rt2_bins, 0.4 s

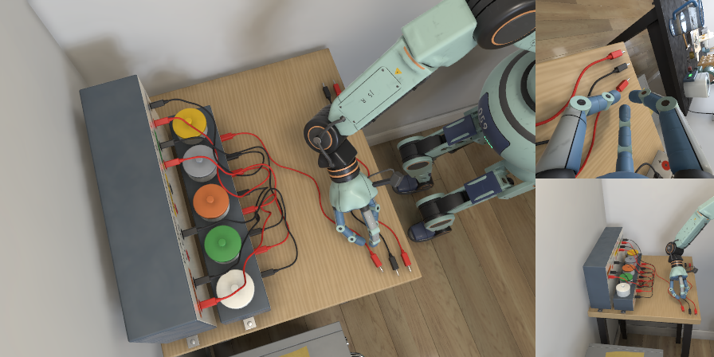R 437 219 51, -20 74 -64, 75 53 38, 15, tips 0 -16 147, 13 8 147, -14 8 147. Camera 668 385 1026, -6 -33 -94, -97 22 -2

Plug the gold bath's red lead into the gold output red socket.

0 122 153 114 127 127 121 227 128 128 128 128 128 128 128 128 128
